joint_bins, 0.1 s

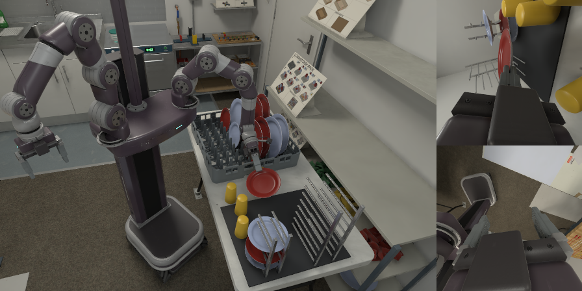R joints 75 -6 10 124 0 52 -75, 127 -446 439, 0 -1 -100, 0 -100 1, 94. L joints 36 43 59 76 -70 -67 -105, 478 254 182, 78 -50 -38, -14 45 -88, 3. Torso joints 804. Base. Camera 955 -538 1083, -52 56 -65, 72 70 3

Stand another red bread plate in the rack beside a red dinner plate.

128 128 128 128 128 128 128 255 134 116 131 136 124 138 115 0 128 128 128 128
